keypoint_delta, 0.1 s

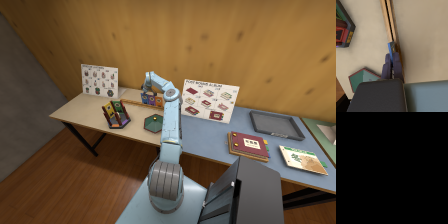R -212 600 845, -42 90 12, 28 0 96, 3. Camera 738, 0 69 72, 100 0 0

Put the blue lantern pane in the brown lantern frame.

R495462495501500506499500497
